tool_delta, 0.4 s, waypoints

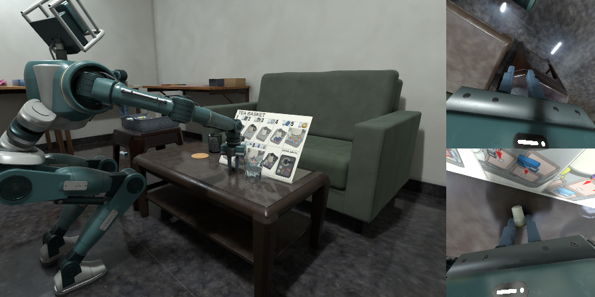R 45 403 1099, 0 100 1, 96 0 -29, 22. L -569 177 1432, 0 100 1, -90 -1 44, 27. Base. Camera 817, 0 26 96, 100 1 0

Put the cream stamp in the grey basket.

R503483480500502497498 L503466493514501505505 B500500500
